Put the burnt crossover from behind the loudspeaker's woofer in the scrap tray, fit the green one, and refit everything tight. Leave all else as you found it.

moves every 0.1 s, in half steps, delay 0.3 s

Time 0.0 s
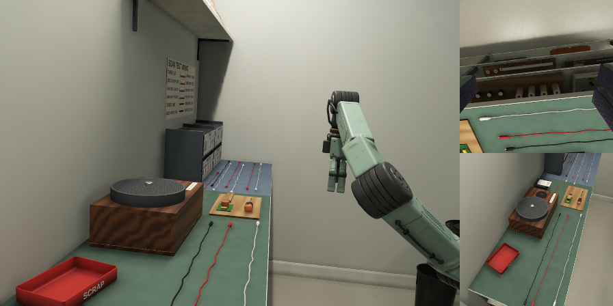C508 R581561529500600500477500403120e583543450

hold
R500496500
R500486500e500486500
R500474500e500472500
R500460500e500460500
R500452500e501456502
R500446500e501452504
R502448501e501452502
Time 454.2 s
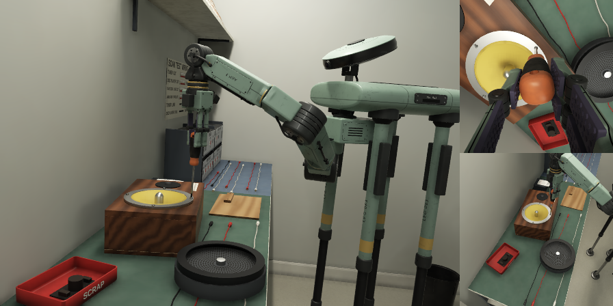C508 R475534539501600500578499437031e552515515

R500500500
R500496500
R500490500e507484506
R500486500e508478508
R500486500e506482508
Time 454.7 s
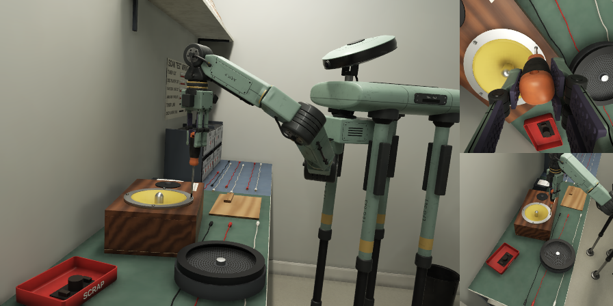C508 R475534539501600500578499437031e551515515

R500492500
R500496500
hold
hold
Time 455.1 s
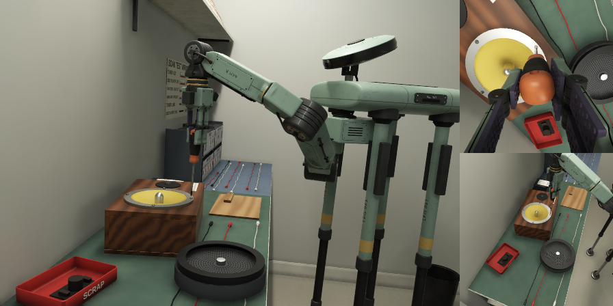C508 R475532539501600500578500437031e552512517

R520484487515480514500
R539472477531460529500
R547484486544448535500
R537512508552448531500
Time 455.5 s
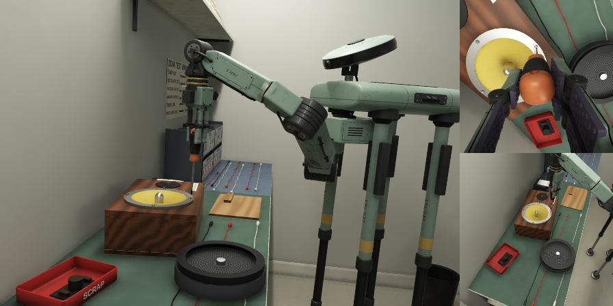C508 R475532539501600500578499437031e552512517

R527536524557448526500
R524546527562448523500
R523552529565452520500e602620468
R520560534568456518500e598630481
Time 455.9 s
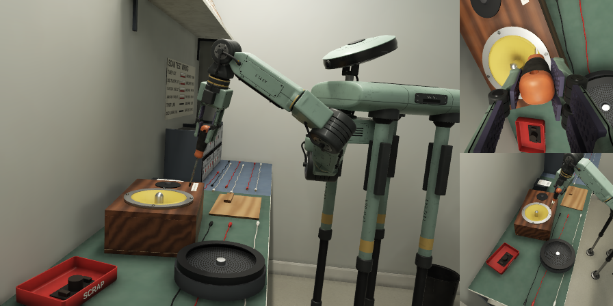C508 R483529538476594522590530469031e572521507

R512570539569460514500e589644493
R509578544574464512500e576660508
R503580549576472508500e562666525
R497588555579474507500e559674543
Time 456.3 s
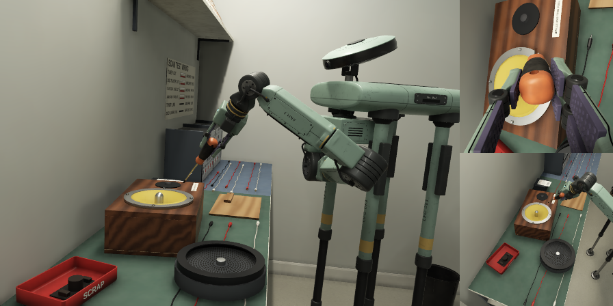C508 R488542545447569550585547524031e597552500

R490590561579480505500
R486592567578486502500
R484586560566492501500
R488572544546496500500
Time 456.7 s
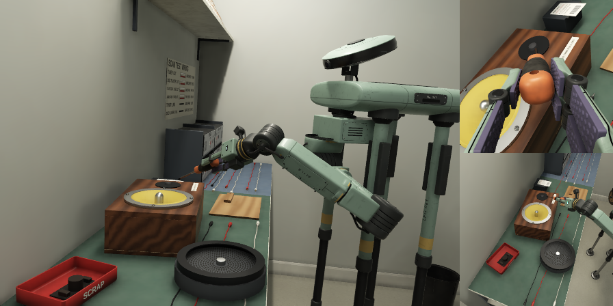C508 R488558555432534565573529562031e609587508

R493552525523498500500
R497534510508500500500
R500518500
hold
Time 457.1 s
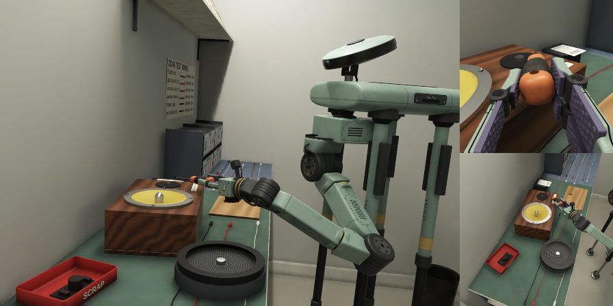C508 R485575565428504569569501572031e611612523

hold
R500500500
R500500500498500499519
hold
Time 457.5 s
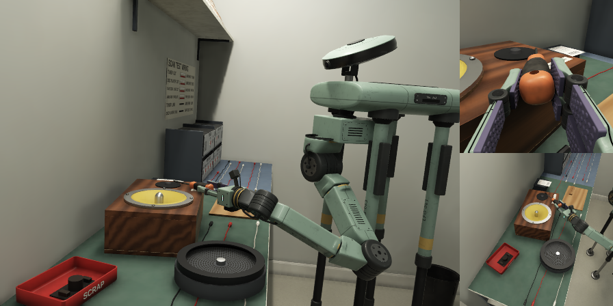C508 R485578566428502569569500572031e611614525

hold
hold
hold
hold
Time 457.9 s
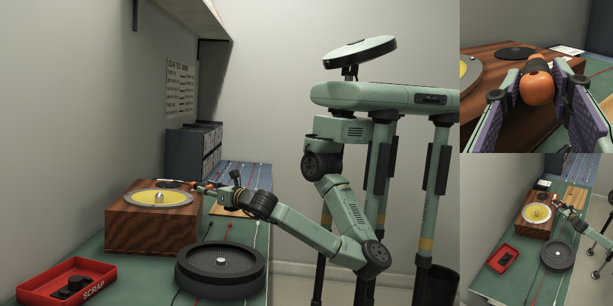C508 R485578566428503569569501572042e611613525

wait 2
R503470497499500498500
R506442493494500492500
R502446499479500478500
R495466505464500463500
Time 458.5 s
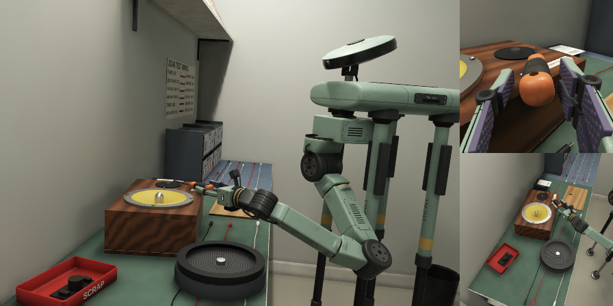C508 R485578566428503569569501572050e611612523

R489478509458500456500
R489478511455500453500
R491478512455500453500
R491480510454500454500
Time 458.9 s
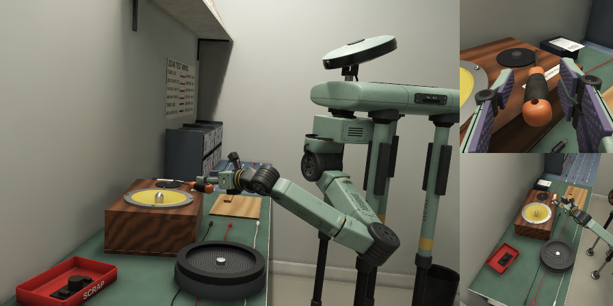C508 R485569566430523567569500572050e609591509

R490480508452500454500
R490484508454500454500
R491490510454500454500e394364540
R491498512454500454500e373412542
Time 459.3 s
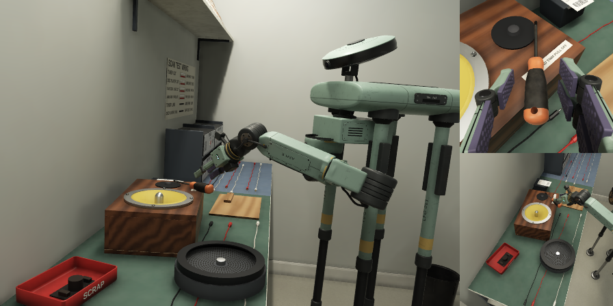C508 R482564568448569550569500572050e591539500

R489500509452500454500e356454542
R490500508456500455500e356482544
R492502506464500463500e383492541
R495502505474500474500e419488538
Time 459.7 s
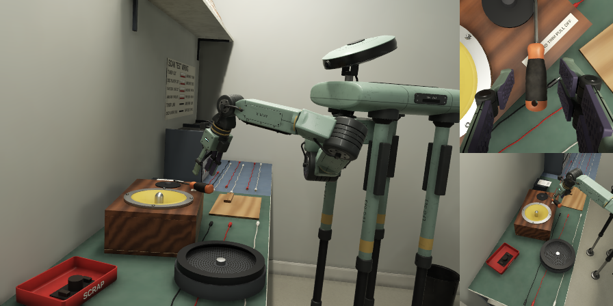C508 R480562570476594523570500572050e566519508

R498502501485500486500
hold
hold
R502524499
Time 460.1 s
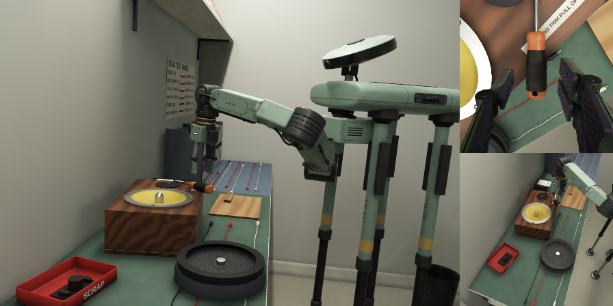C508 R479562571499600501570500572050e548517515

R502548499
R502560499500498500500
R500556500
R500544500
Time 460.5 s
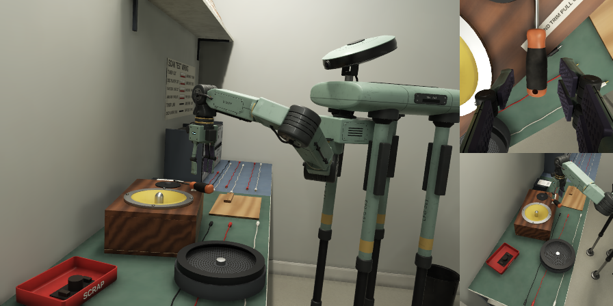C508 R479563571500600500570500572050e548517515

R500534500
R500520500
hold
hold
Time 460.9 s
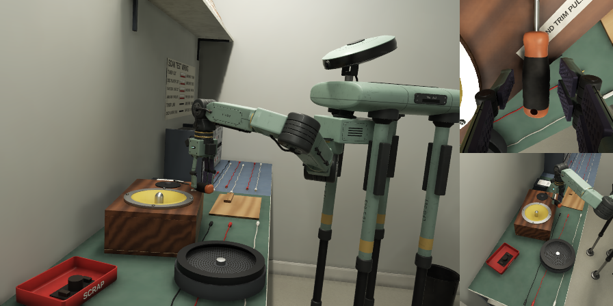C508 R479575571500600500569500572050e548522513

R500498500500500500472
hold
R500500500
hold
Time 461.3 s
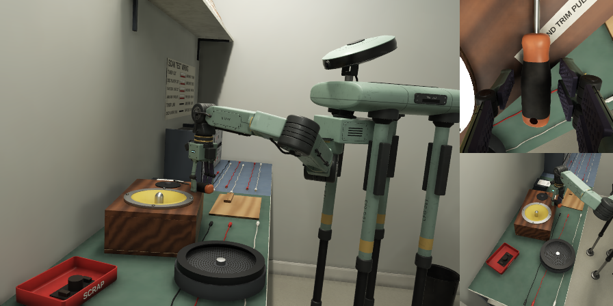C508 R479577571500600500569500572050e548523513

hold
hold
hold
hold
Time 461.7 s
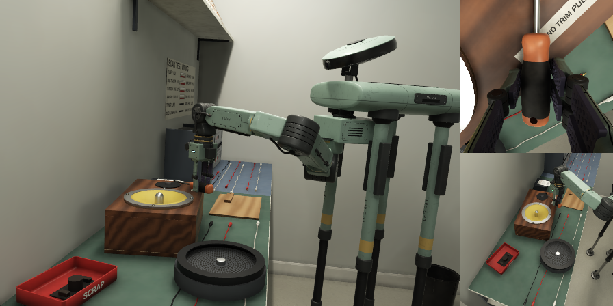C508 R479577571500600500569500572032e548523513

hold
hold
hold
hold
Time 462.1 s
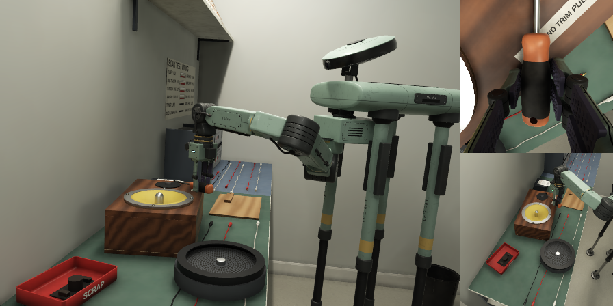C508 R479577571500600500569500572032e548523513

R500468500
R505436505500504500500
R524418527500514500500
R548430552500526500500
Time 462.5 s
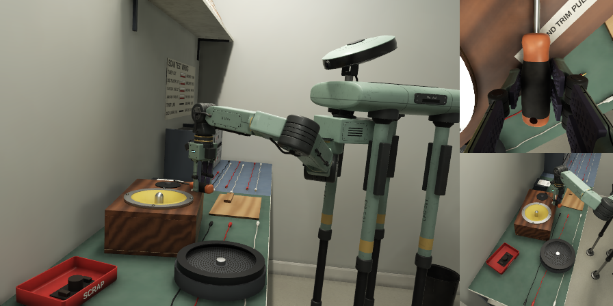C508 R479575571500600500569500572032e548522513

R571468581498540499500
R587506600500548500500
R595528609501552498500
R597530609501554498500e445522518
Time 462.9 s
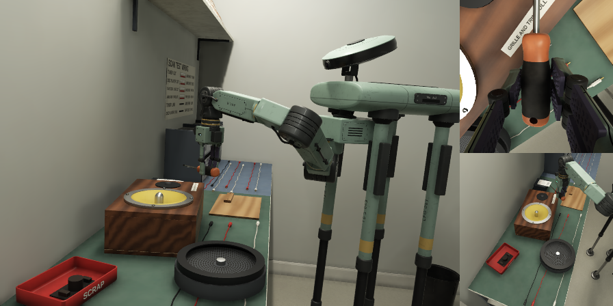C508 R488562581499600500580501560032e549517516

R598530612501556498500e421534531
R595534609502554499500e418526544
R590552603502550499500
R583572593502544499500e419516563
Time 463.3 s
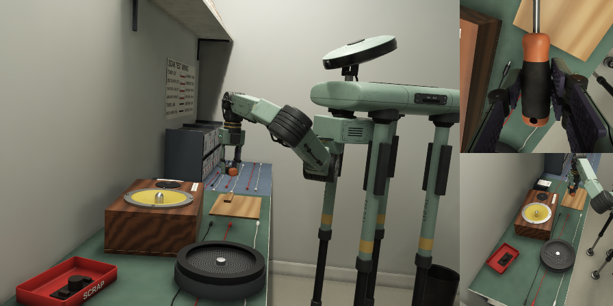C508 R507568603499600499597501526032e538519520

R564602571502534499500e412556559
R542622551502524499500e423570548
R523624529502514499500
R511604511
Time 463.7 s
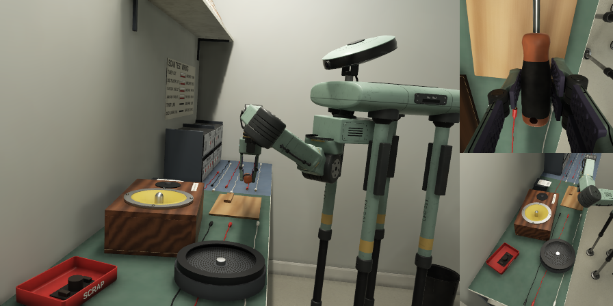C508 R523582621499600499600501495032e521524532

R503574503
R500546500
R500522500
hold
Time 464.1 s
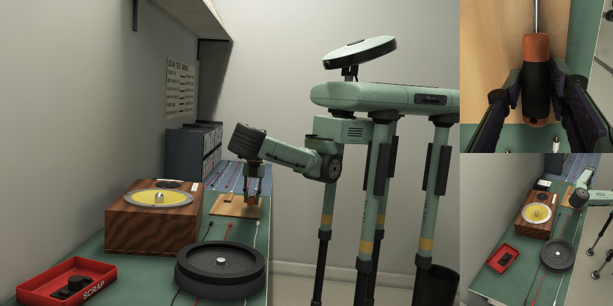C508 R526603625499600499599501489032e514534536

hold
R500500500
R500500500501500498518
hold
R500500500500500500500
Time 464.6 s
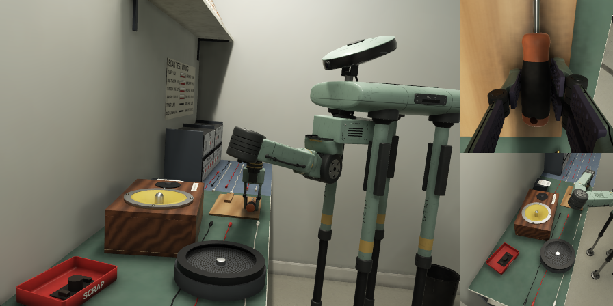C508 R527606625499600500599501489032e513535537

hold
hold
hold
hold
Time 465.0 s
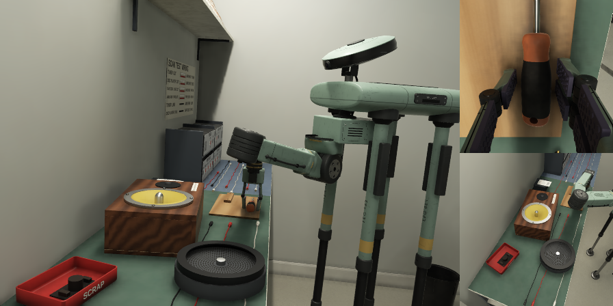C508 R527606625500600500599500489050e513535536

hold
R498474499
R498448499
R498422499
R498416491500502500490
R484426452500504500500
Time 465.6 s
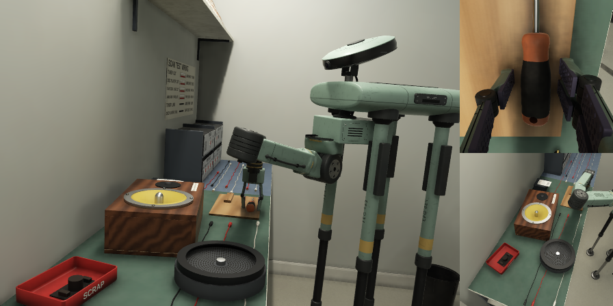C508 R526603625500600500599500489050e514533536

R469446409500506500500
R458462381501508498500e595552393
R455472374499510498500e612536400
R456476372498510499500e624516416
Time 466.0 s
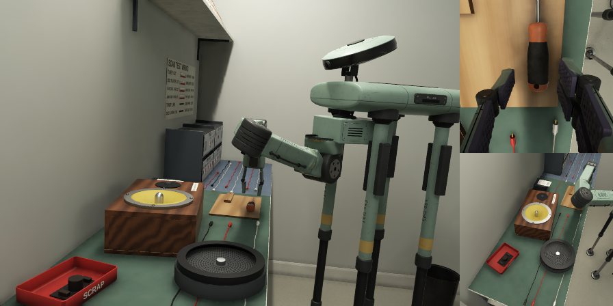C508 R524588619499600500599501487043e524531526

R456476370498510501500e631490436
R453476367498508499500e633472451
R453476369498508499500e615480465
R454476372498510501500e596480480
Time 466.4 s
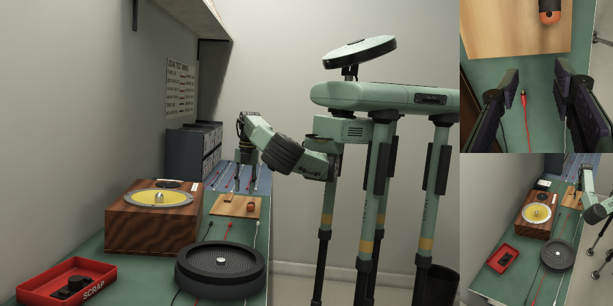C508 R516581594500600501598500480040e549536508

R454476370498510501500e580488486
R454478370498510499500e569472496
R454478370498510499500e552476500
R453480367498510501500
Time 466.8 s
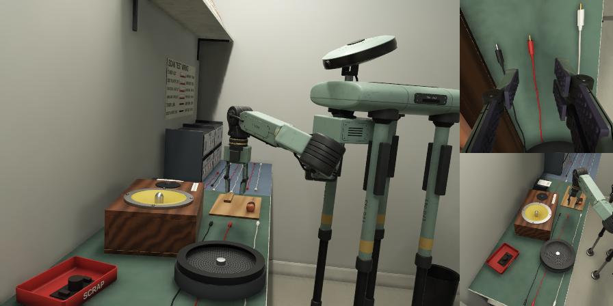C508 R507577571500600501597500475040e566533503

R455482368498510501500e518506496
R453486367499508502500e511484505
R453486369498508501500e500480506
R453484367498510501500e484492504
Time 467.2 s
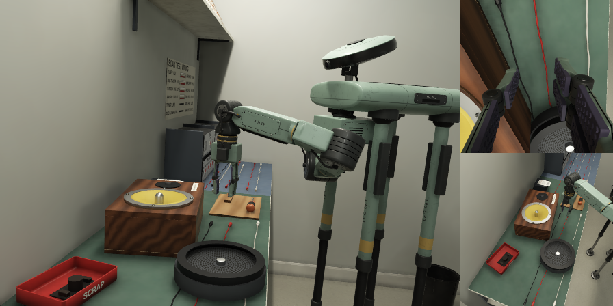C508 R497572541500600501594500467040e577531502

R454486372498510499500
R453488369498510499500
R454496372498508501500
R465538401498506501500
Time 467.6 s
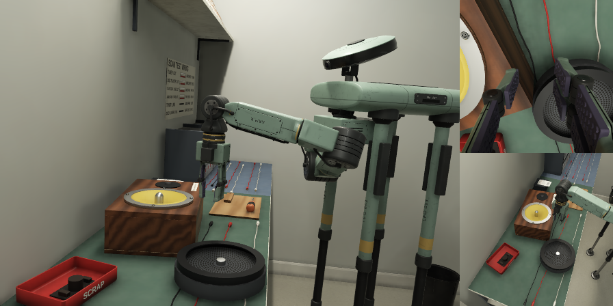C508 R489569518500600501592500462040e576528503

R477578434498504501500
R488590468
R497572489498502501500
R500542500
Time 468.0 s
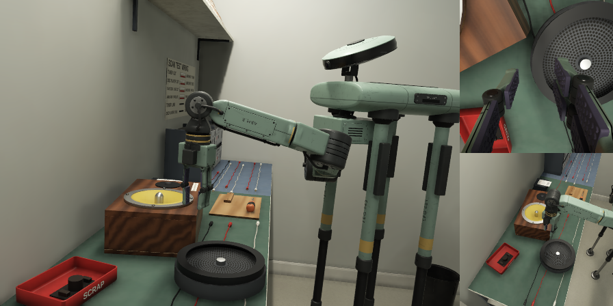C508 R480572492500600501590500456040e567534503

hold
hold
hold
R499528502
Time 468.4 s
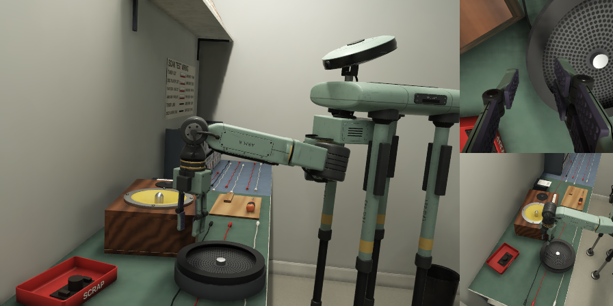C508 R480584489500600500589501455040e568538502

R499554502
R500560500
R500544500
R500524500
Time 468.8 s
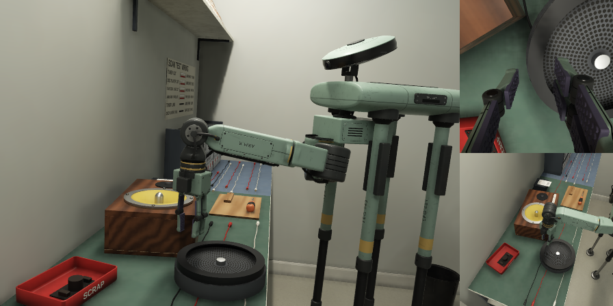C508 R480588490500600500589500455040e568541501

R500508500
hold
R500500500500500500474
hold
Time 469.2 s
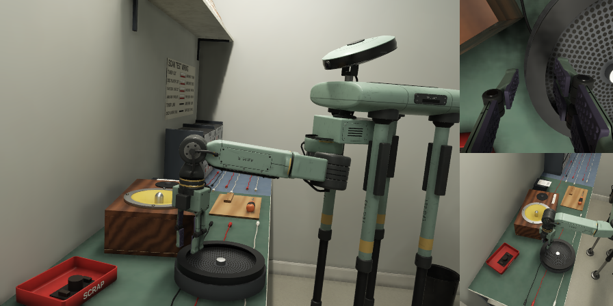C508 R479595490500600500589501455040e569544501

hold
hold
hold
hold
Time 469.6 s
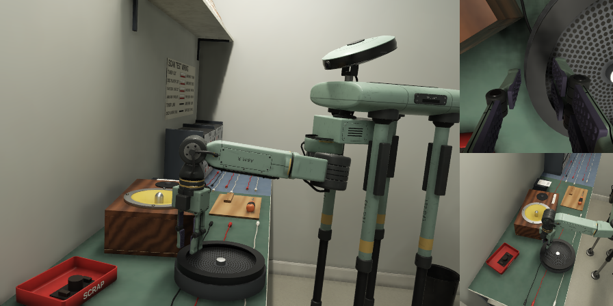C508 R479596490499600500589501455027e569544501

hold
hold
hold
hold
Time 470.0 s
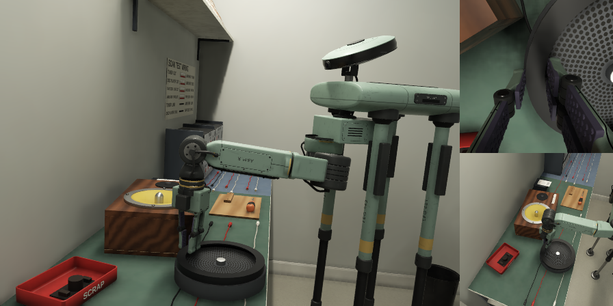C508 R479595490499600500589501455023e569544501

hold
hold
R500482500
R500458500
R500424500
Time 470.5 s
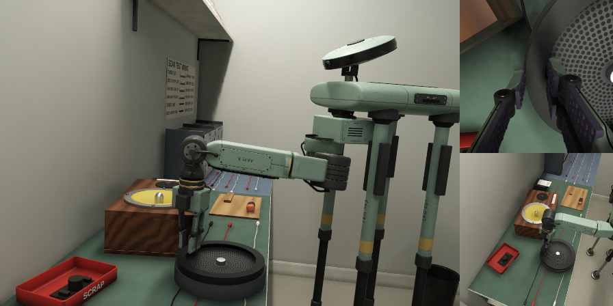C508 R479595490499600500589501455022e569544501

R499400502
R499378504
R491374512
R465400544501504498500
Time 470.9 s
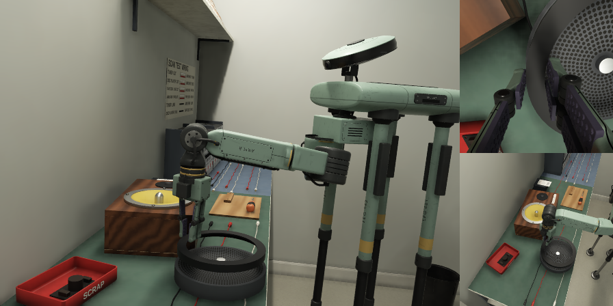C508 R479582490499600500589501455022e568537502

R439442579499506498500
R423474601498508499500
R417486606500508500500
R417490608500510500500
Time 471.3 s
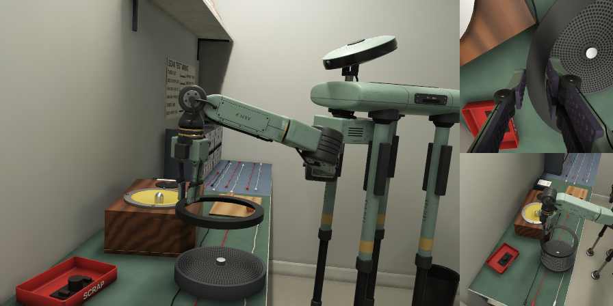C508 R473562498500600500588500453022e559527507

R416490610500510500500
R416490610499508502500
R416490610499508502500
R417492608500508500500
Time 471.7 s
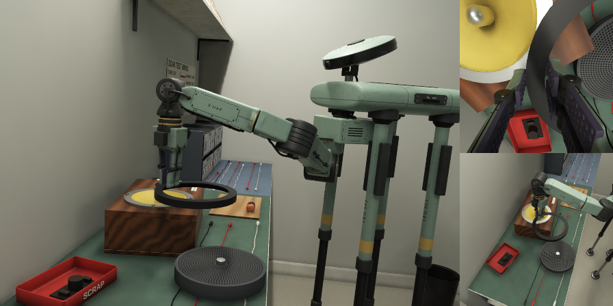C508 R456559519500600500585500448022e542525515

R417494606500510500500
R426512596499508502500
R440532577499506502500
R465550544
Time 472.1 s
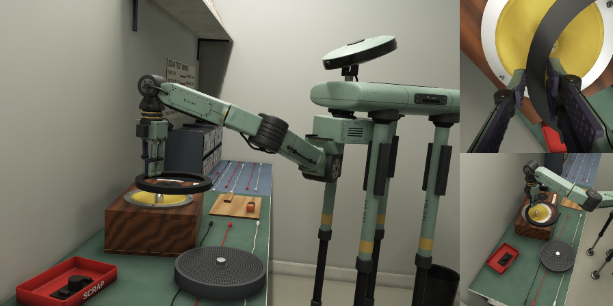C508 R439558542501600500582500443022e524524530

R487556517
R500536500
R501514496
R501500498
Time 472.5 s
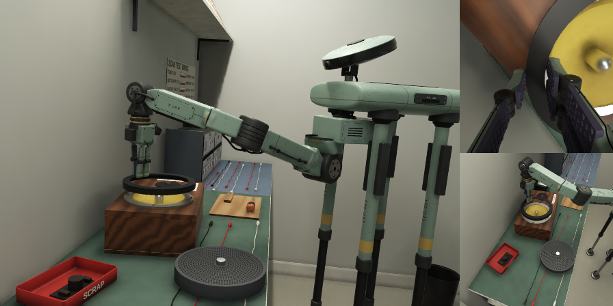C508 R430565553500600500580500441022e516527537

hold
R500502500
R500512500
R500524500
R501528498
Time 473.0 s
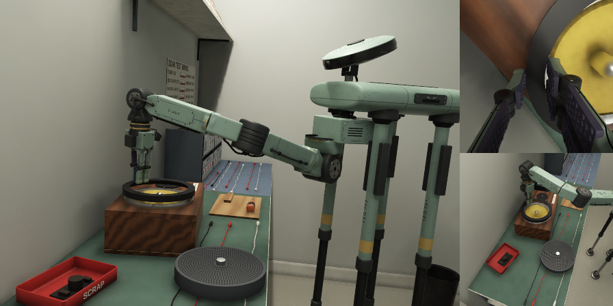C508 R431568552500600500581500441022e517529535

R501522498
R500512500
hold
hold
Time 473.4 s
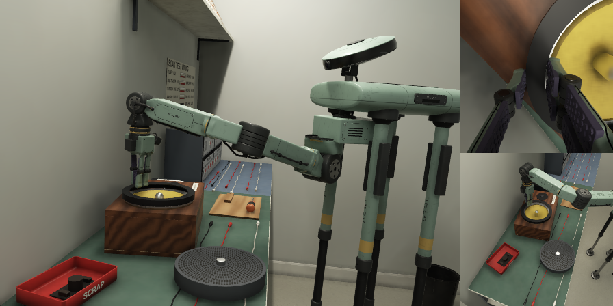C508 R430572552500600500581500441022e517531534

hold
R500500500500502500517
hold
R500500500500500500500
hold
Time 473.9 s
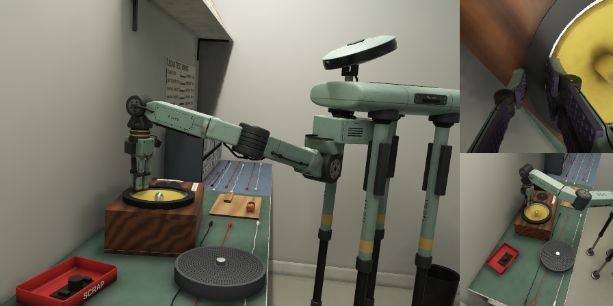C508 R431574552500600500581500441022e517531533

hold
hold
hold
hold
